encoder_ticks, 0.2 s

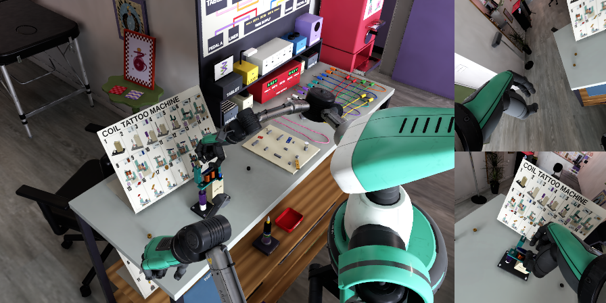R joints 87 64 -68 122 58 -86 86, 507 -209 1082, 13 23 -97, 90 -44 2, 3, tips 18 34 106, 18 61 107, 6 43 73, -10 41 65, -21 39 59. L joints 84 62 -41 113 78 -98 32, 470 254 1197, 0 0 -100, -98 18 0, 21, tips 15 -29 124, 24 -65 125, 6 -65 126, -10 -40 66, -21 -40 59. Torso joints 275. Base. Camera 246 713 1950, 16 -75 -65, -98 -21 0
3035,2780,1275,3440,2712,1074,3023,3,18,34,106,18,61,107,6,43,73,-10,41,65,-21,39,59,3004,2758,1582,3331,2934,933,2415,21,15,-29,124,24,-65,125,6,-65,126,-10,-40,66,-21,-40,59,275,0,0,2048

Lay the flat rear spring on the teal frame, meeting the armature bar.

3042,2788,1275,3440,2720,1045,3003,3,18,34,106,18,60,107,6,43,74,-10,40,66,-21,39,59,3005,2758,1582,3332,2934,933,2415,22,15,-29,124,24,-65,125,6,-65,126,-10,-40,66,-21,-40,59,275,0,0,2048
